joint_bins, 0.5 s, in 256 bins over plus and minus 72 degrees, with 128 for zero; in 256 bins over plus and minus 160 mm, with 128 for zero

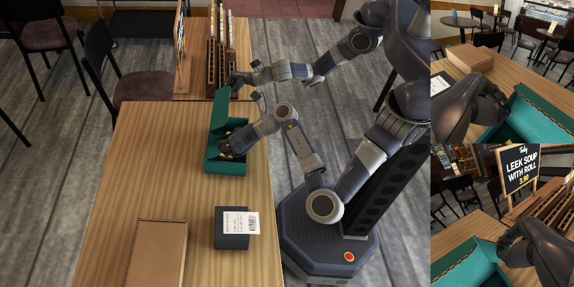R joints 32 33 -65 109 -13 -86 111, 562 -123 981, 62 38 -69, 53 -85 1, 0, tips 14 45 123, 22 56 127, 4 60 125, -12 46 120, -28 52 109. L joints 38 54 -87 109 1 -89 133, 561 119 980, 62 -38 -69, -53 -85 -1, 0, tips 18 -40 124, 20 -57 126, 4 -52 123, -12 -55 120, -28 -51 109. Torso joints 586. Base. Camera 530 861 1843, 5 -65 -76, -100 -7 0

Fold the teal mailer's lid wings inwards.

155 94 100 132 91 150 142 0 128 128 128 128 128 128 128 128 128 128 130 128 128 128 128 138 112 102 132 96 130 154 0 126 129 129 129 127 129 128 129 128 128 128 128 128 128 128 128 128 128 128
